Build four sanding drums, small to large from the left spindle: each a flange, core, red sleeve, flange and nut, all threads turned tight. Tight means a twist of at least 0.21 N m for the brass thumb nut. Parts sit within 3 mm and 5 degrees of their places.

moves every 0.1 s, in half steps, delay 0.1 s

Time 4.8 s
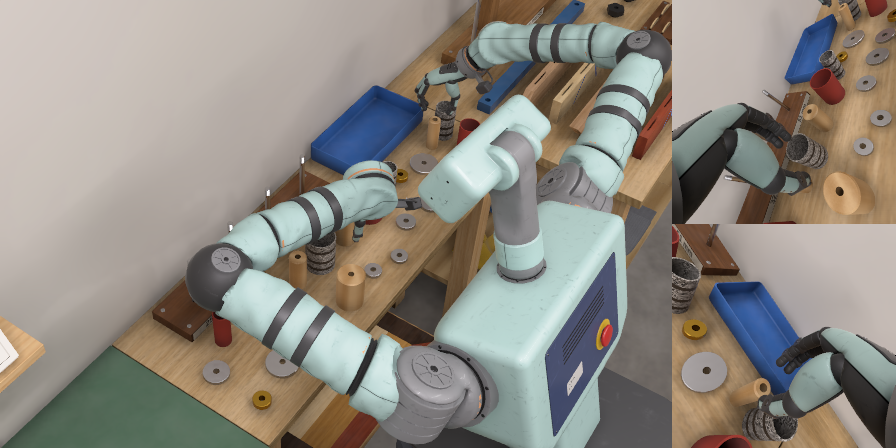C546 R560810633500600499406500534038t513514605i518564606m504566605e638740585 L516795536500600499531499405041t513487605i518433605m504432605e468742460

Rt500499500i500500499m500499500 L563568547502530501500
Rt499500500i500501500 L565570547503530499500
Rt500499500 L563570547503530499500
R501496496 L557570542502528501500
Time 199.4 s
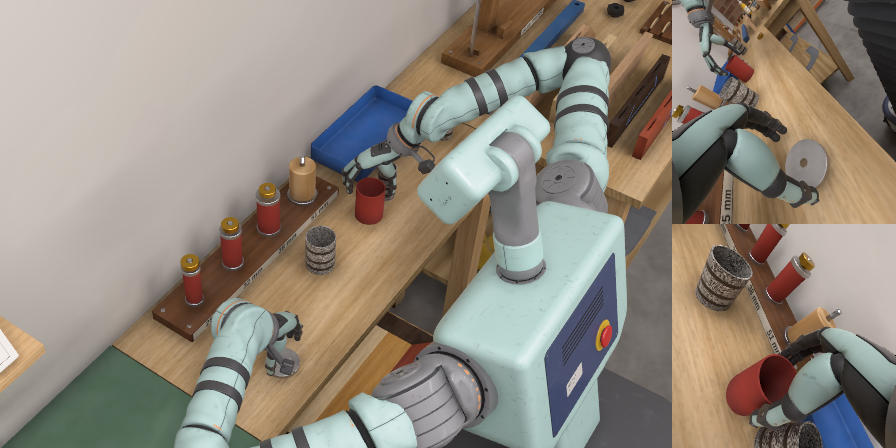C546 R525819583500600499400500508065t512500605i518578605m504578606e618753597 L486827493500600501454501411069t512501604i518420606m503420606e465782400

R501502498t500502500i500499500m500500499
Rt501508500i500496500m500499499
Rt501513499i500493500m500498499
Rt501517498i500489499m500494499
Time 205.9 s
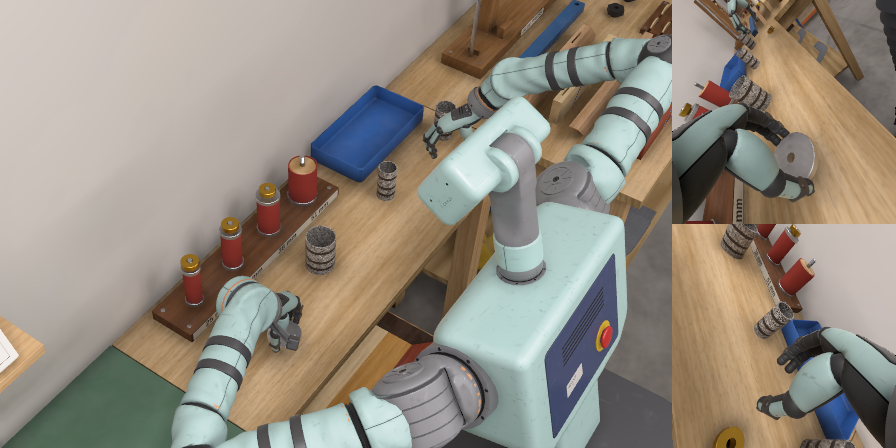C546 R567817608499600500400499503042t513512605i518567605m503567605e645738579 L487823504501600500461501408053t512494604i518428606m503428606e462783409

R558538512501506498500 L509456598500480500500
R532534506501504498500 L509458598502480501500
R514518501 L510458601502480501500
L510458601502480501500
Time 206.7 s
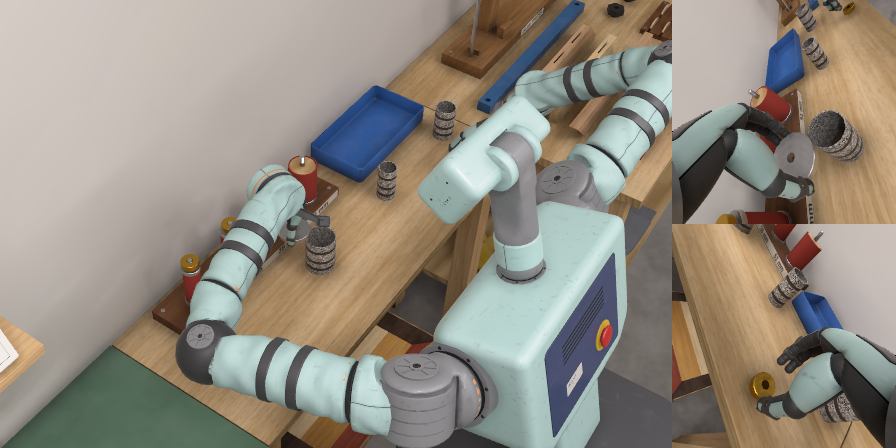C546 R578826610500600500400500508042t513512605i518567605m503566605e649738576 L490806548501600500489500401053t512494604i518428606m503428606e462774454

L508458600504480501500
L509458598504480501500
L509460598502480501500
L509466598502480501500
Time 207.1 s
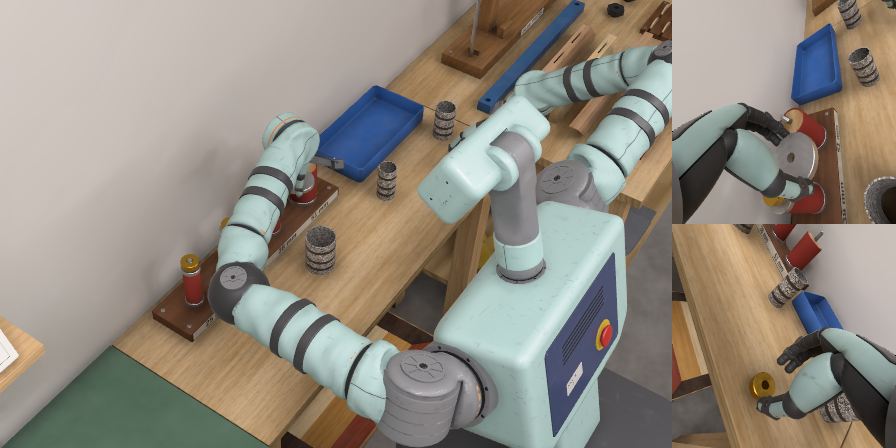C546 R578826611500600500400500508042t513512605i518567605m503566605e649738576 L491797571501600500505500400053t512494604i518428606m503428606e473766474

L507482585504482501500
L506498567504486501500
L504516540504492501500
L500528517502496501500
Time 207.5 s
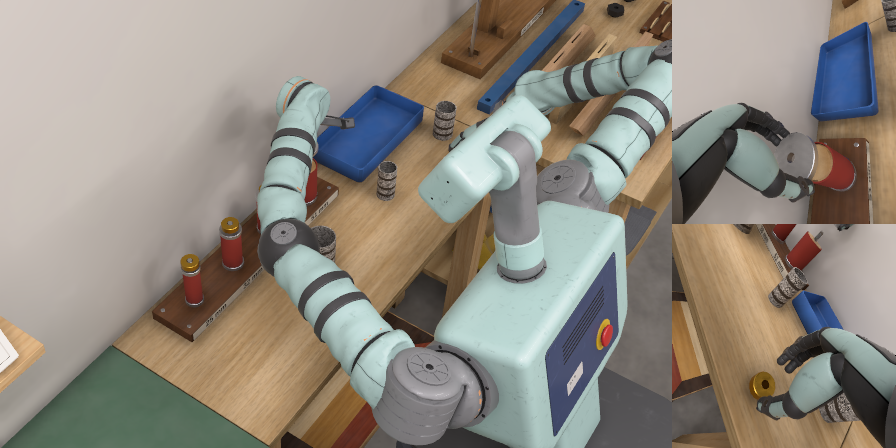C546 R578826611500600500400500508042t513512605i518567605m503566605e649738576 L493795588501600500516500401053t512494604i518428606m503428606e490761491

L499520504
hold
hold
hold
hold
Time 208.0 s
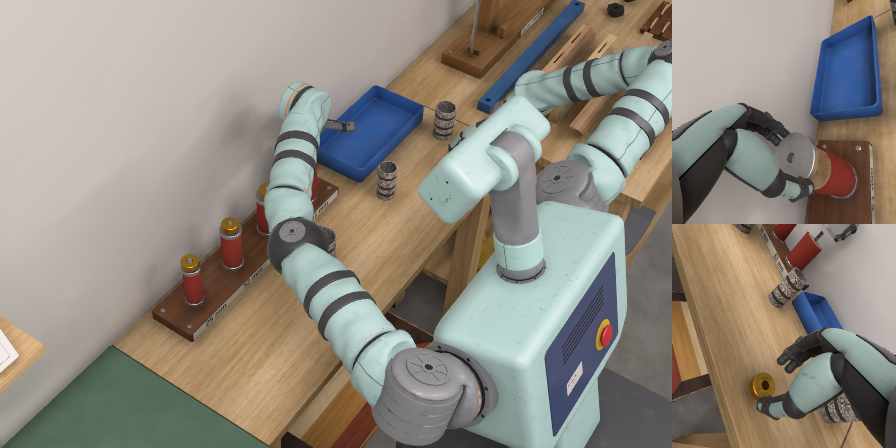C546 R578826610500600500400500508042t513512605i518567605m503566605e649738576 L493799590500600501517501401053t512494604i518428606m503428606e493763493

hold
R497496497 L498496493
L499496491
hold
hold
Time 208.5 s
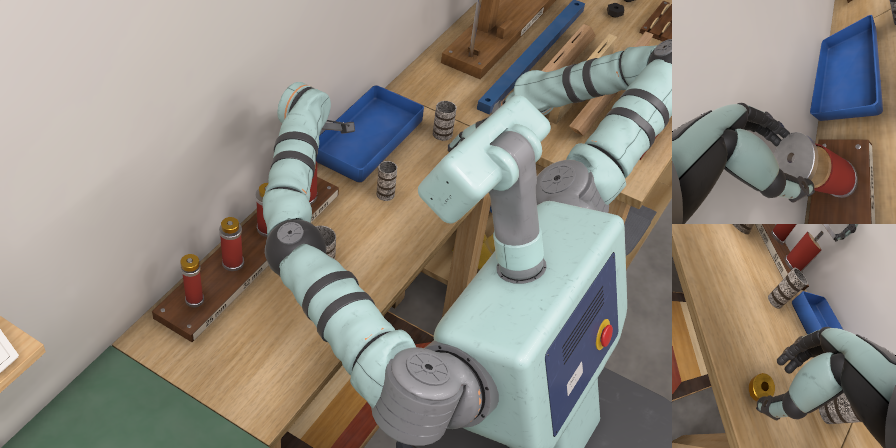C546 R577826610500600500400500508042t513512605i518567605m503566605e649738576 L492799589500600501517501402053t512494604i518428606m503428606e492763492

hold
L501500496500500504500
L501504496501500509500
L501508496
L501508496
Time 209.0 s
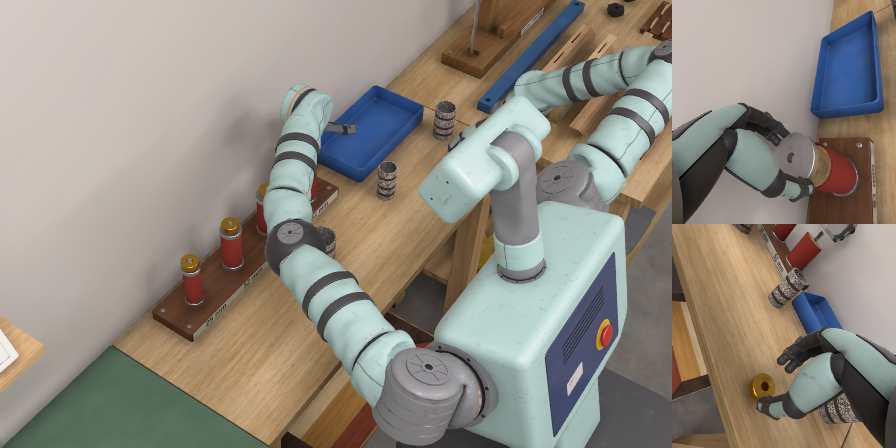C546 R577826610500600500400500508042t513512605i518567605m503566605e649738576 L492800590497600501517501402053t512494604i518428606m503428606e492763492

L501512496
L501516496
L501518496
L501516496t501492500i499505500m501503499
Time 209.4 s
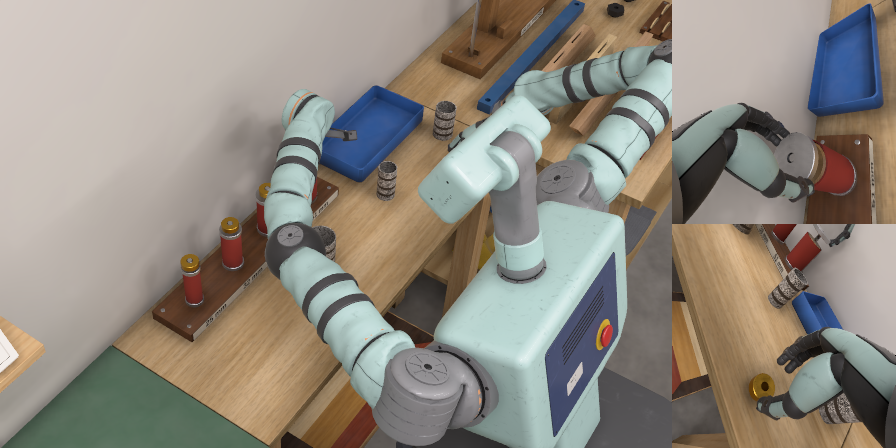C546 R577826610500600500400500508042t513512605i518567605m503566605e649738576 L492803590496600501517501402053t512494604i518428606m503428606e492765492

L500512496t500497500i500502500m500501500
L500508496t500501500i500499500m500499500
Lt500501500i500498500m500499500
L502496494t500502500i500498500m500498500
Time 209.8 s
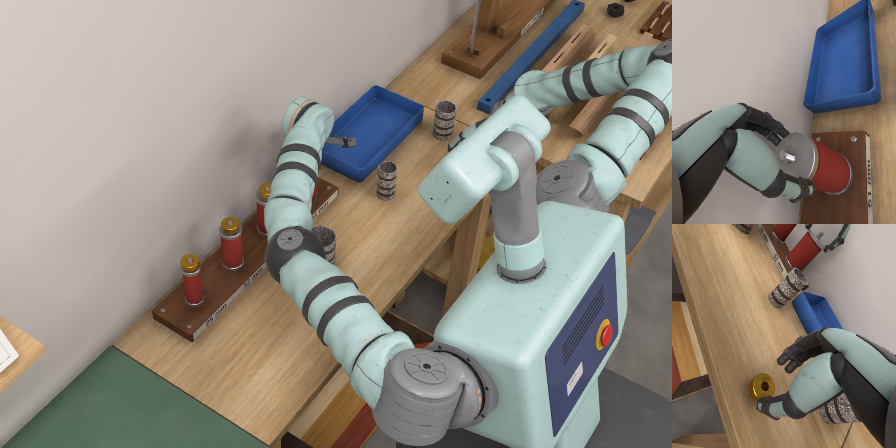C546 R577826610500600500400500508042t513512605i518567605m503566605e649738576 L492807590496600501517501401055t512495604i518427606m503428606e492767492

Lt500502500i500497500m500497500
Lt500506500i500494500m500494500
Lm500494500
hold
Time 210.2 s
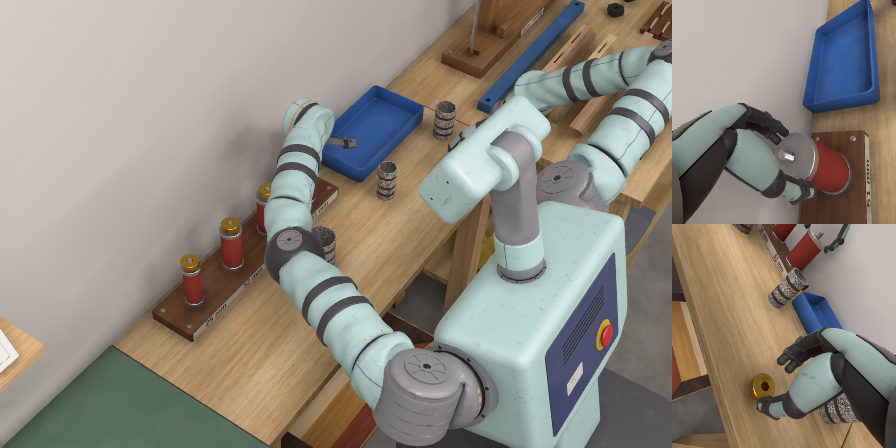C546 R577826610500600500400500508042t513512605i518567605m503566605e649738576 L493807590496600501517501401061t512498604i518424606m503424606e492767492

L501494496
R501506496 L500478494
R501518496 L500460489
R501522498 L500452468
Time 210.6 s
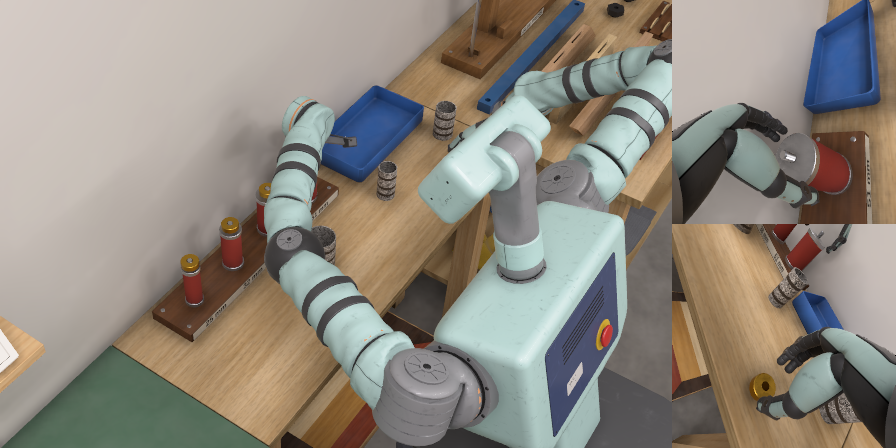C546 R578827610500600500400500508042t513512605i518567605m503566605e649739576 L492805589497600501517501402069t512502604i518420606m503420606e492767492

R503520499t500503500i500498501m500498501 L499452442
R501512496t500509500i500492501m500492501 L497462415500502500500
R500506496t500503500i500496500m500497500 L495474397499504497500
Rt500506499i500496499m500498499 L494484390e429494418
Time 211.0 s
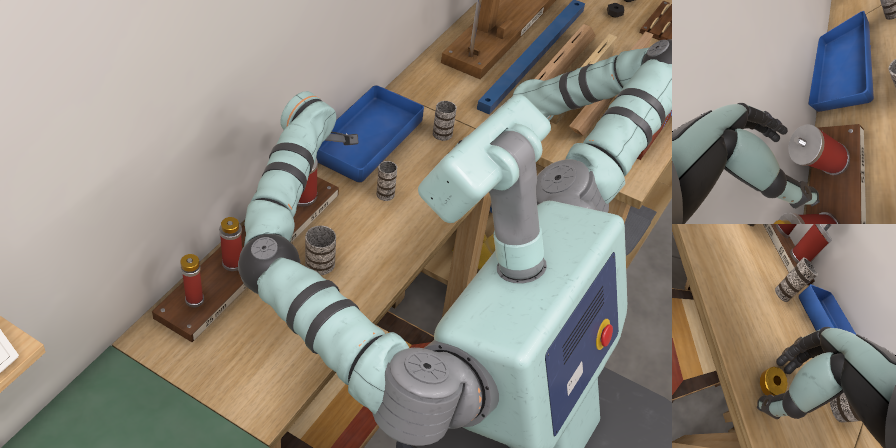C546 R578832610500600500400500508037t513515605i518564606m503564606e647740579 L492796579496600502517502401069t512502604i518420606m503420606e480764483

Rt500501500i500496500m500497500 L494488390
Rt500504500i500495500m500495500 L497490389496504499500
L497492389
Rt500501500i500499500m500500499 L496492391497504497500
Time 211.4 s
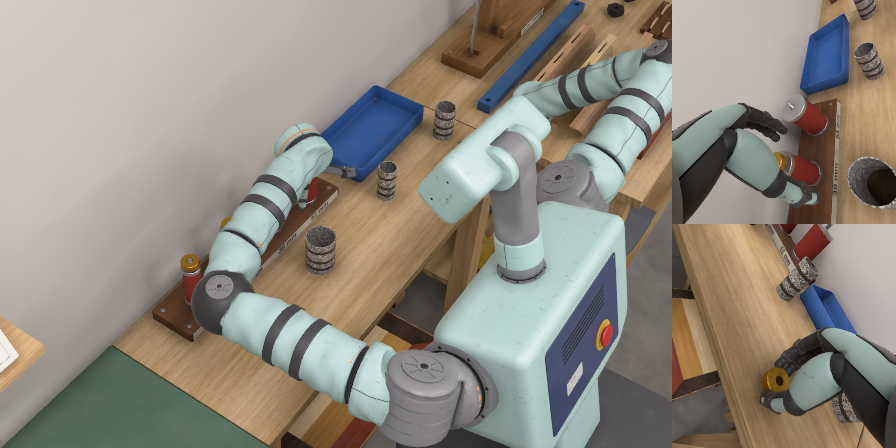C546 R578832610500600500400500508029t513518605i518559606m503560605e647741579 L492794555497600502515502401069t512502604i518420606m503420606e466762464

R501494498t500507498i500497499m500499499 L496492391
R497478497t501511497i500494498m500498499 L495492388
R491460496500498500500t501513497i499492498m500497499 L497492389496504499500
R468444489500490500500i499492498m500496499 L497490389
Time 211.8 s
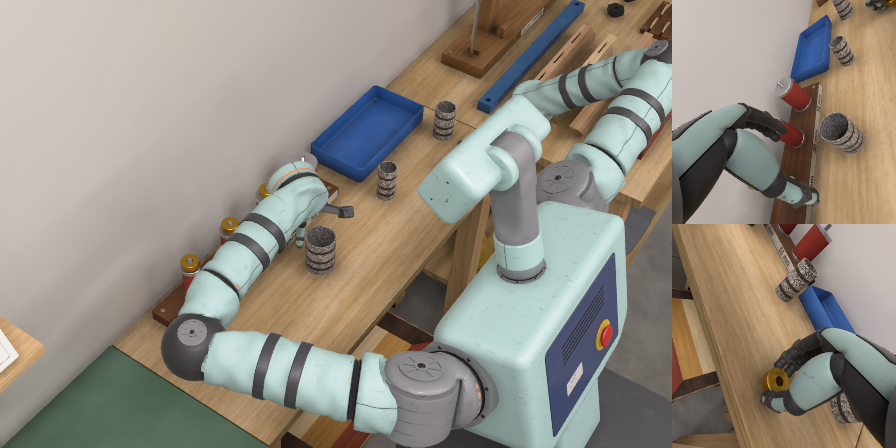C546 R577831610500600500400500508026t513520604i518558605m503559605e647740578 L491793532498600501513502401069t512502604i518420606m503420606e459761443

R442436484500484500500m501495499 L496492391499502497500
R420442479500480500500 L494498395499502497500
R407452478500476500500 L496506406497504497500
R401460478500474500500 L499516433
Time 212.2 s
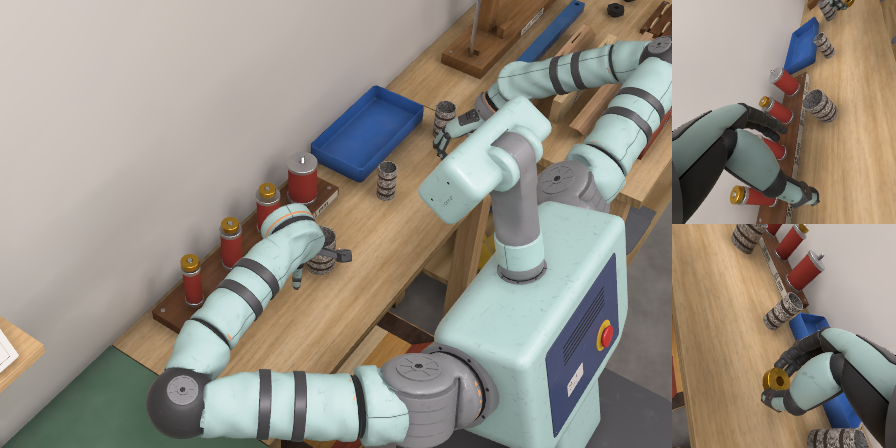C546 R566819607500600500400500497026t513520604i518558605m503559605e645739580 L491792508499600501511502401069t512502604i518420606m503420606e459758420

R400462476500474500500 L498522461
R400464476500474500500 L498514482
R400464476499474502500
R400462476501472503500 L501498496
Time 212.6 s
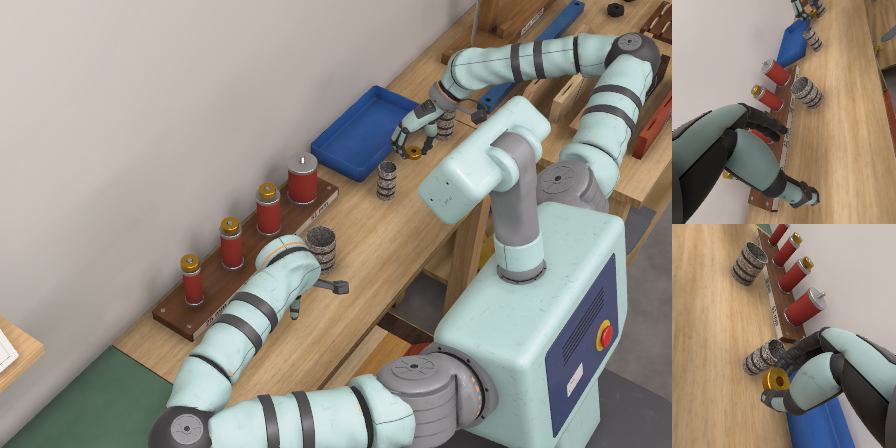C546 R544811602501600499403501478026t513520604i518558605m504559605e633745590 L490795499500600500510500400069t512502604i518420606m503420606e461759408

R403462474501472503500
R403462474502474501500e401522528
R401464474500474500500e397514522
R401464474499474502500
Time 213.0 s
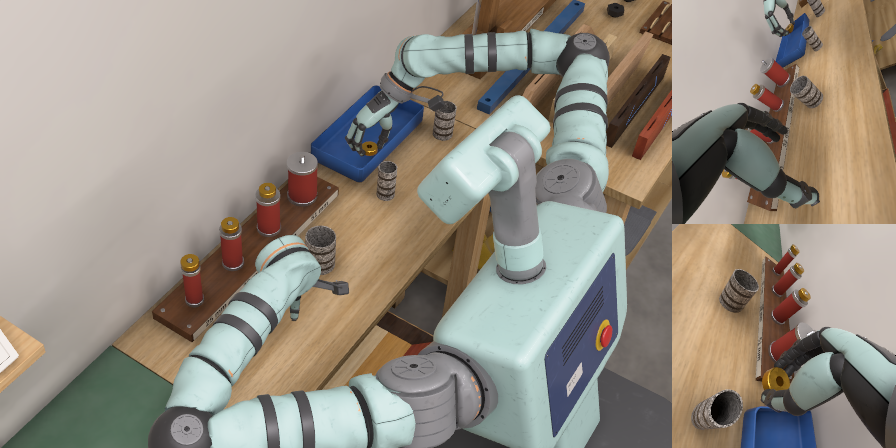C546 R522803597501600500409501458026t513520604i518558605m504559605e613751598 L490796499500600500510500400069t512502604i518420606m503420606e461758408

R403464474501476503500
R410470477502478501500
R422478480502480501500
R448494486501486503500
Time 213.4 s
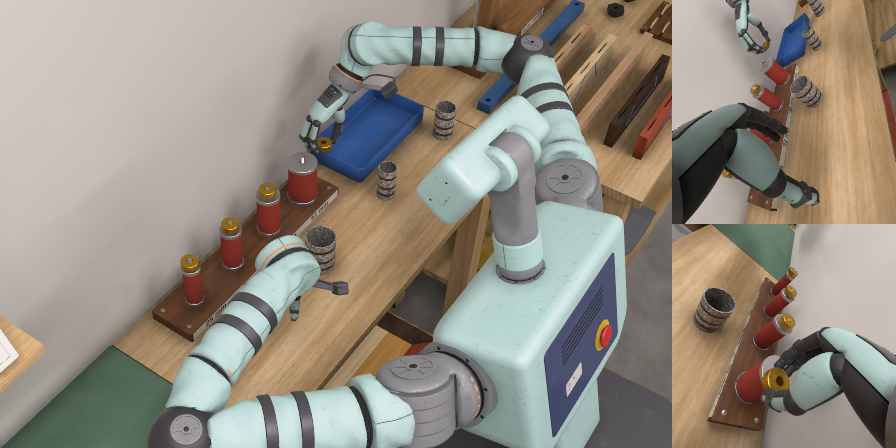C546 R500797591501600499419501441026t513520604i518558605m504559605e590753599 L490796499500600500510500400069t512502604i518420606m503420606e461758408

R473508492501492503500
R493508497
hold
hold
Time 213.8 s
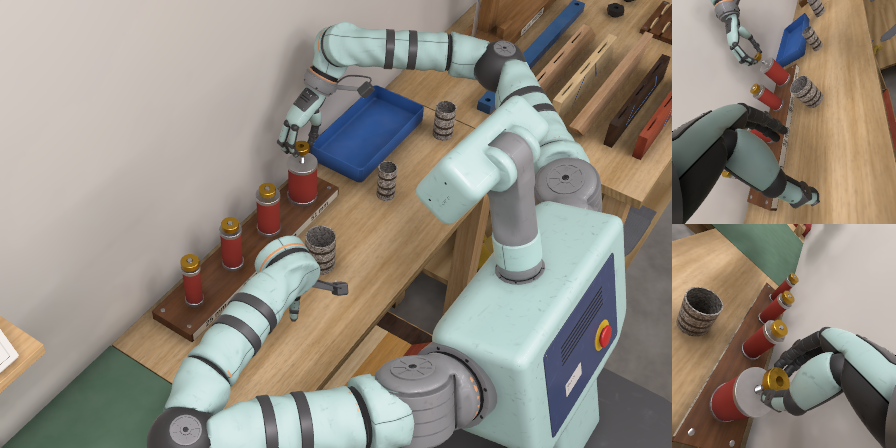C546 R492798589500600500424500435026t513520604i518558605m504559605e581755597 L490796499500600500510500400069t512502604i518420606m503420606e461758408

hold
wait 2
L502498501
L504498501
R503498499
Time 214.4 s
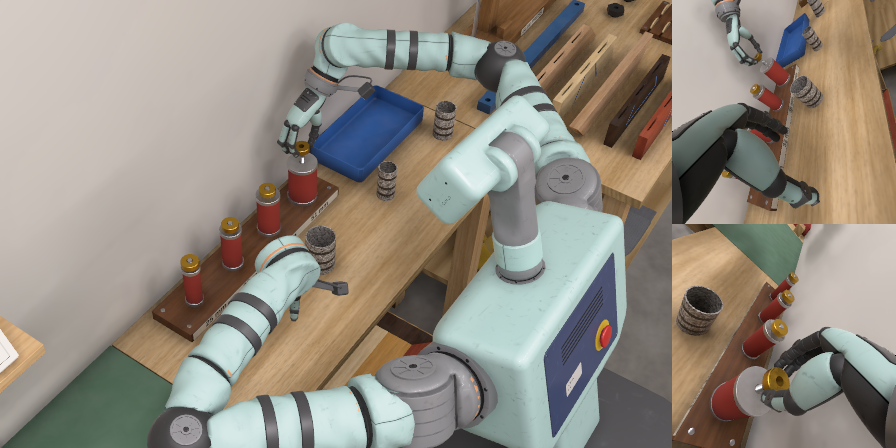C546 R492798589500600500424500436026t513520604i518558605m504559605e581756597 L490796499500600500510500400069t512502604i518420606m503420606e461759408

hold
R503496499
hold
R503498499499500502500
R503502497502500505500
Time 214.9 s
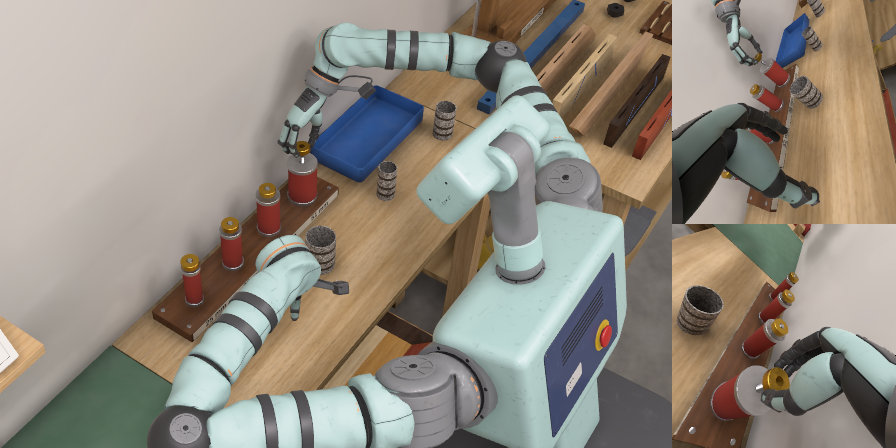C546 R492798589500600500424500436026t513520604i518558605m504559605e581756597 L490796499500600500509500400069t512502604i518420606m503420606e461759409

R503504497502500507500
R503506497
R503508497
R503510499
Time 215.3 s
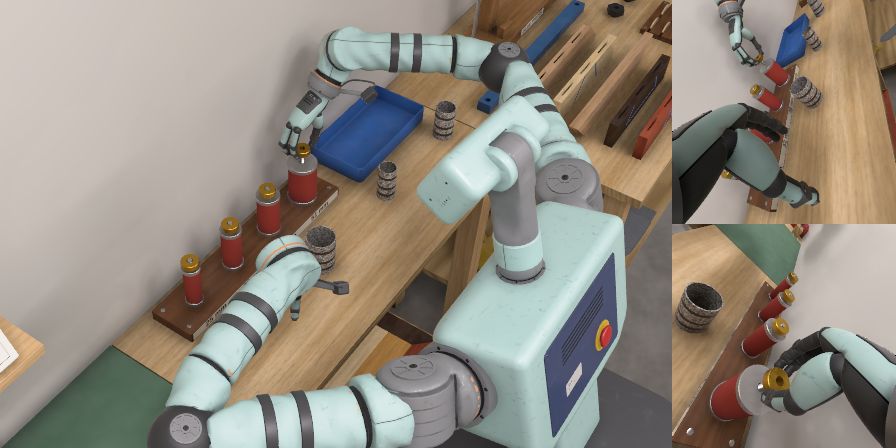C546 R493799589497600500424498436026t513520604i518558605m504559605e583757598 L490796499500600500509500400069t512502604i518420606m503420606e461759409

R501510498
R501508498
R501504498502524501500e508488501
R503500499503568499500
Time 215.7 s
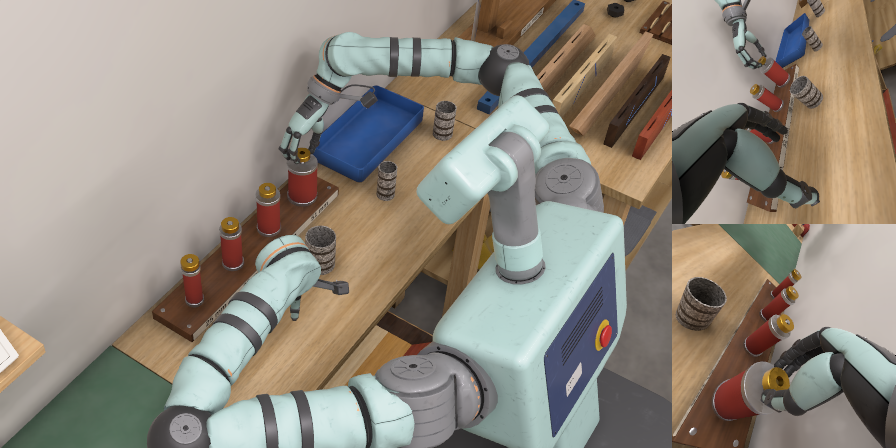C546 R493802589497600500424498436026t513520604i518558605m504559605e583758598 L490796499500600500510500400069t512502604i518420606m503420606e461759409

R503498499501596498500t500506499i500496499m500498499
R503498499500604500500t501500500i500499500m500499500
R503496499499584502500t500499500i500501500m500501500
R503496499501544503500t501498500i500501500m500501500
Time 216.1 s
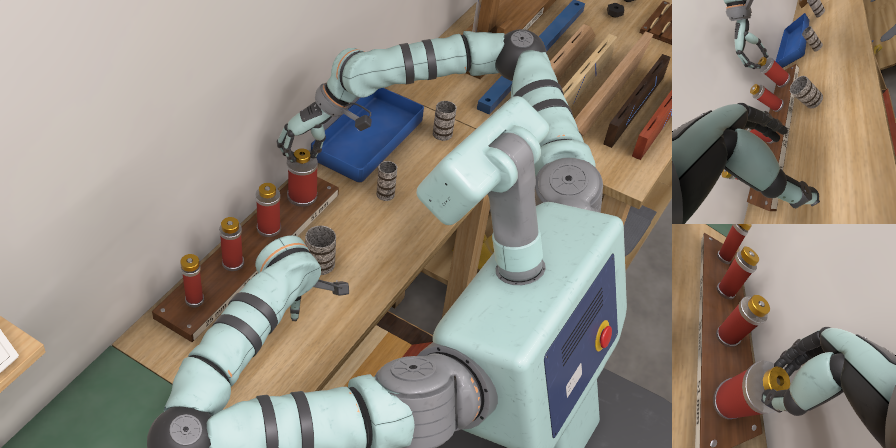C546 R492803589499600503400499492027t512520604i518559605m504560605e589748598 L490796499500600500510500400069t512502604i518420606m503420606e461759409

R504496501t500497500i500502500m500502500 L502496501
R504496501500502500500t500497500i500502500m500502500
R503496499t500494500i499506500m500505500
Ri499506500
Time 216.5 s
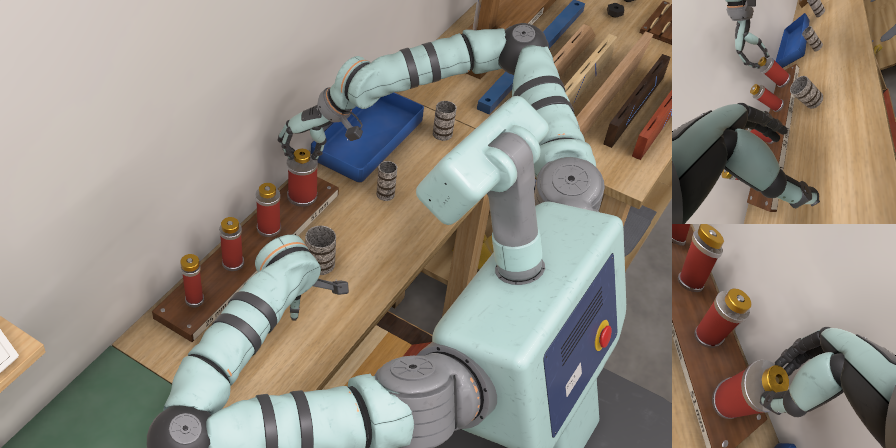C546 R493802589499600503401498512032t513518604i518562605m504562605e589746597 L490796499500600500509500400069t512502604i518420606m503420606e461759409

Rt500496500
Ri500501500
R503496499500494500500
R503498499500460500500
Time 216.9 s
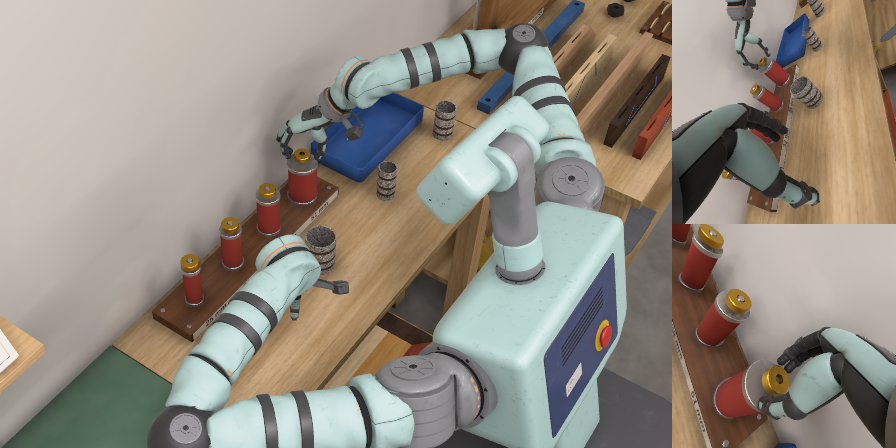C546 R493802589499600503401498512041t512513604i517567605m504567605e589746597 L490796499500600500509500400069t512502604i518420606m503420606e461759409

R503498499500422500500t500502500i500498500m500498500
R502498501500400500500t500503500m500499500
R502498501500396500500t501512499i500493499m500496499
R507498503498426499500t500502500i500497500m500497500
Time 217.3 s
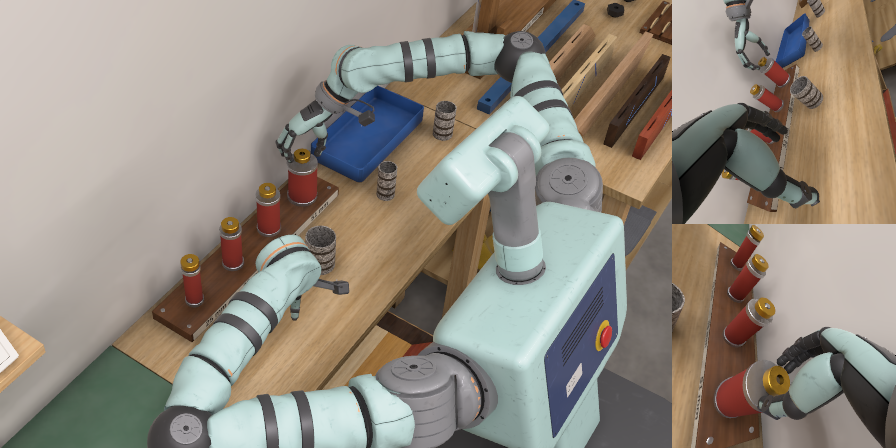C546 R493802589498600502407499463039t512514604i517566605m504566605e587752598 L490796499500600500510500400069t512502604i518420606m503420606e461759409

R513498511495470496500t501510498i500492499m500495499
R502498529t500496500i501500500m500499500
R485498544t500496501
R470500522501502498500i499494500m500498500
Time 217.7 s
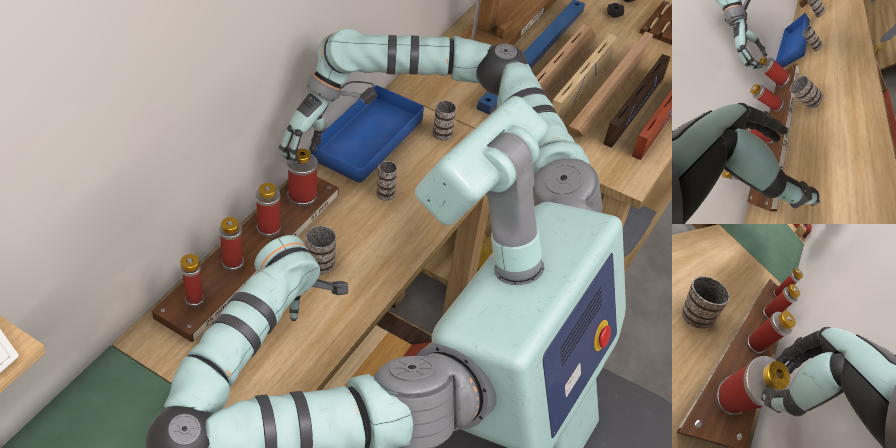C546 R493802592499600499424499435031t513522603i518567606m504564605e581758598 L490796499500600500510500400069t512502604i518420606m503420606e461759409

R461500480i499492499e450498485
R482498458i499497500
R518494455i500501500m500501500
R535496456i500501500m500501500
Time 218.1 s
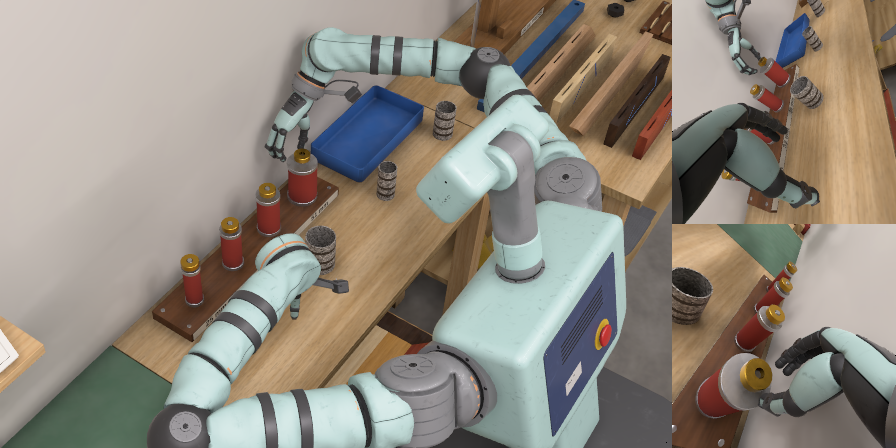C546 R487803591501600499424500435033t513516605i518561605m504562605e575758596 L490796499500600500509500400069t512502604i518420606m503420606e461758409

R535496454t505504500i500501500
R544496475t507509500
R553496508t504507499
R526498532t501502500
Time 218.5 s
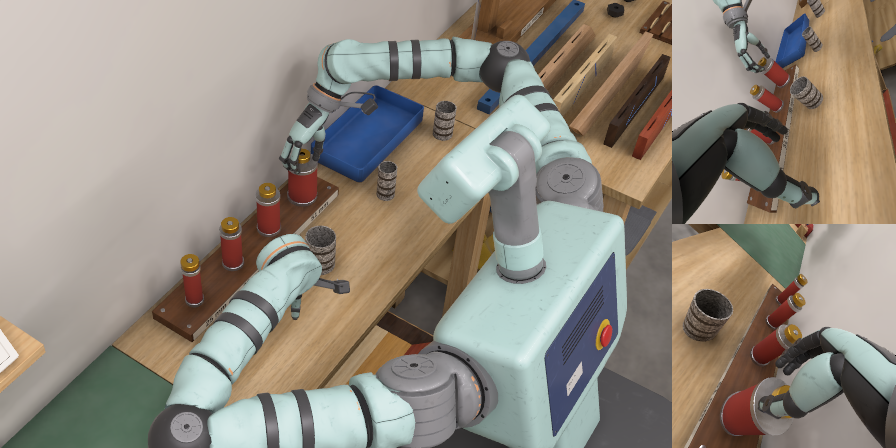C546 R497803584500600500424500435034t513516605i518562605m504563605e587756599 L490796499500600500509500400069t512502604i518420606m503420606e461759409

R483500543t499500500
R461498549t499499500
R460500557m498492499e443506486
R461500528m499492499e448502486
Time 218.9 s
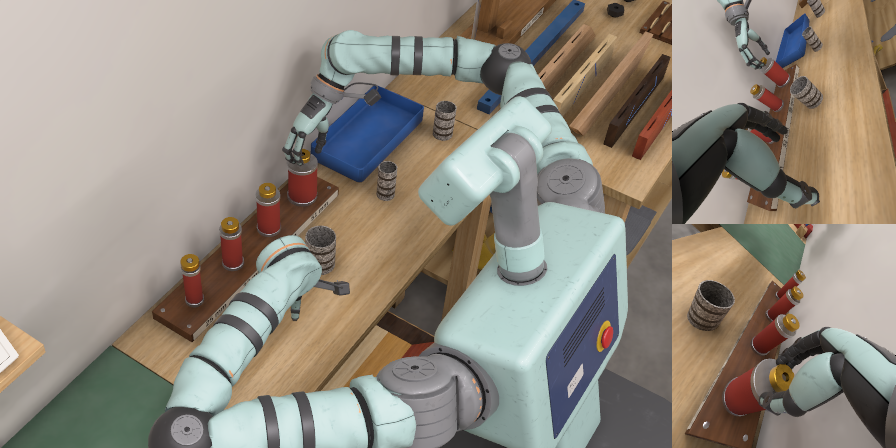C546 R494803591500600499424499435039t513517605i519568606m504568606e582758598 L490795498500600500510500400069t512502604i518420606m503420606e461759409

R461496480i499493500m500498500
R485494457i500498500
R518494453m500501500
R535496456
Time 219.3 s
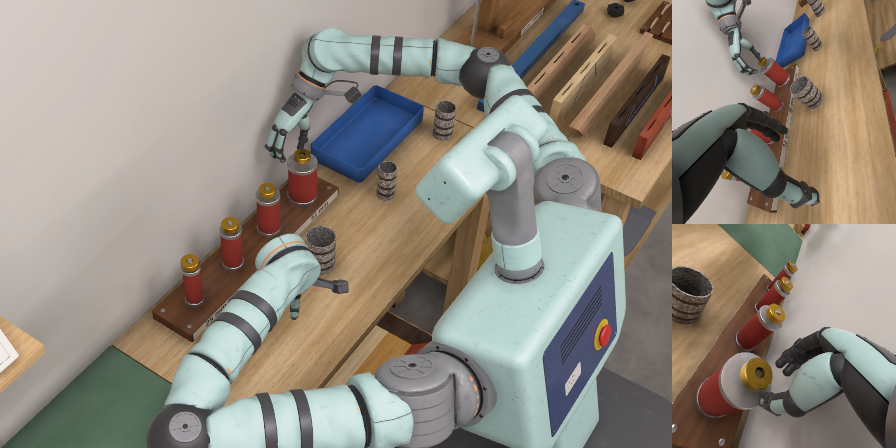C546 R487803591501600499424500435033t513517604i517562605m504562605e575757596 L490796499500600500509500400069t512502604i518420606m503420606e461759409

R534496453
R543496474t508508500
R555498509t505507500
R526498532t501502500
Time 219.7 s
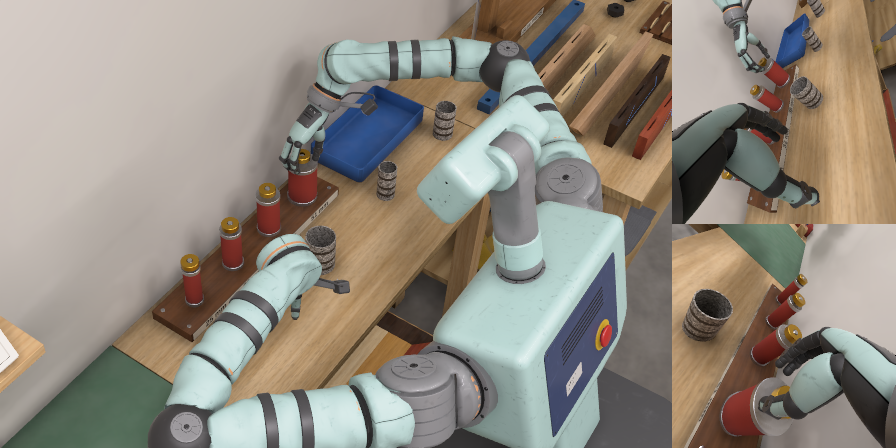C546 R495803584500600500424500435035t512515604i518562605m504562605e584756598 L491795499500600500509500400069t512502604i518420606m503420606e461759409

R483498543t499500500
R460498551e444510489
R460500557t499499500e443508486
R461500528m499493498
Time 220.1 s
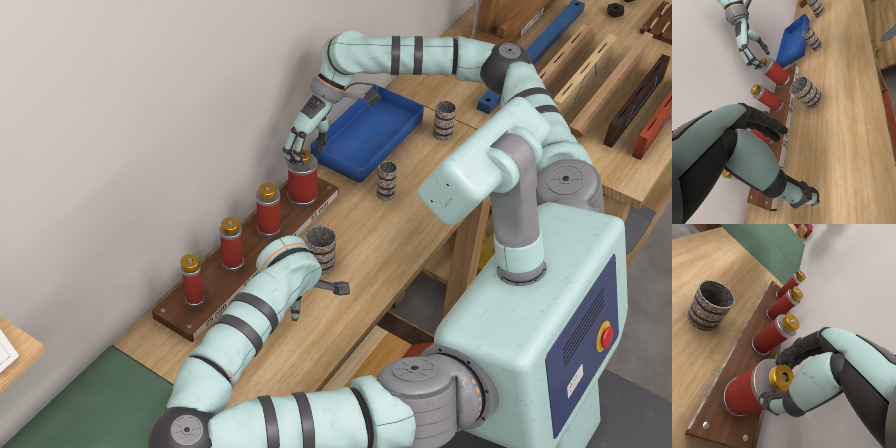C546 R494803591500600499424499435039t513517604i519568606m504568606e582757598 L490795498500600500510500400069t512502604i518420606m503420606e461759409

R461500480i499493499m500498499
R485494457i500498500
R520494454m500501501
R535496456i500501500
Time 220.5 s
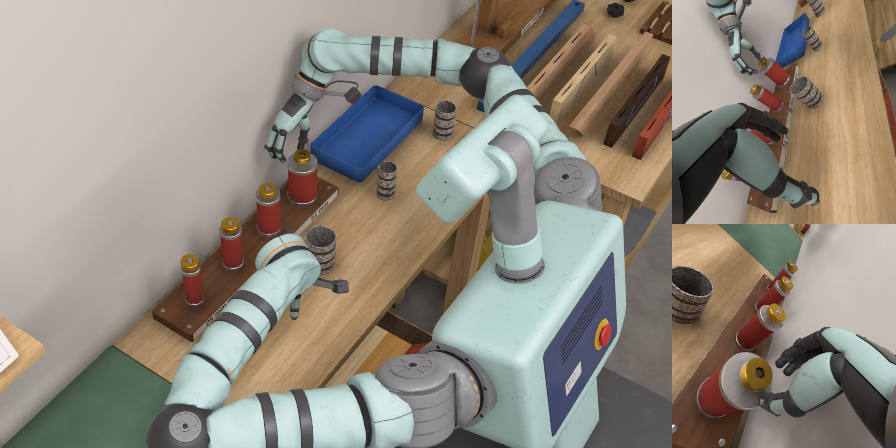C546 R488803590500600500424500435034t510515604i518562605m504562605e577757596 L490796499500600500509500400069t512502604i518420606m503420606e461758409

R534496453
R542496476t507508500
R553498508t504507500
R526498532t501502500
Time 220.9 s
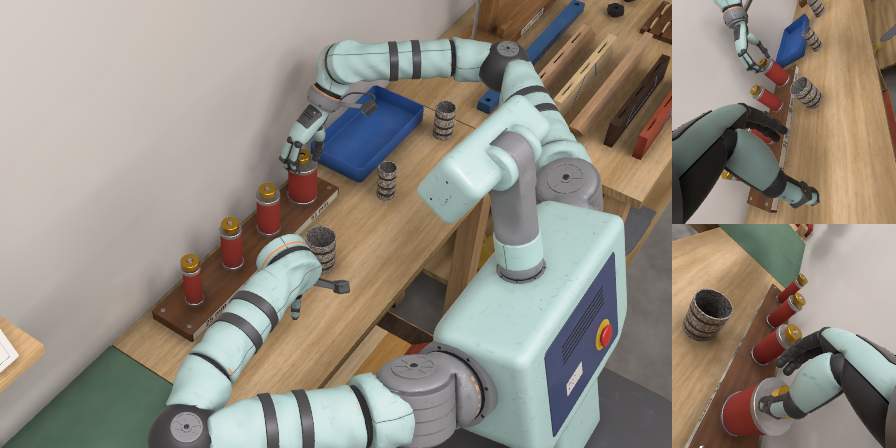C546 R495803584500600500424500435036t512515604i518563605m503563606e584756598 L491795499500600500509500400069t512502604i518420606m503420606e461758409

R485498544e470504495
R463498550t499499500
R460500557m499492498
R459500527i499494500m499492498
